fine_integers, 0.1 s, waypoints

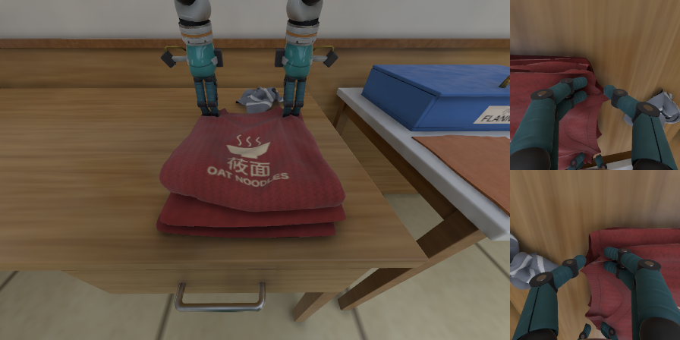R 641 -88 869, 19 1 -98, -98 -3 -19, 25, tips 0 -22 146, 12 20 146, -12 20 146. L 643 111 868, 19 0 -98, 98 0 19, 24, tips 0 21 146, 12 -19 146, -12 -20 147. Base. Head 0 42. Camera 192 0 1050, 74 0 -67, 0 -100 0
64134,-8804,86873,-21534,20885,-1977,2504,0,-2190,14557,1152,2039,14585,-1152,2009,14635,64279,11077,86827,21174,21257,1978,2391,0,2146,14562,1152,-1926,14623,-1151,-1985,14652,0,0,0,-5,7335

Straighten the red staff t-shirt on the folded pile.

64123,-8786,86858,-21533,20881,-1982,2505,0,-2079,14563,1152,2409,14611,-1152,1992,14646,64320,11049,86729,21178,21278,1961,2391,0,2200,14587,1152,-2124,14672,-1152,-1957,14685,-7,-6,0,-8,7334
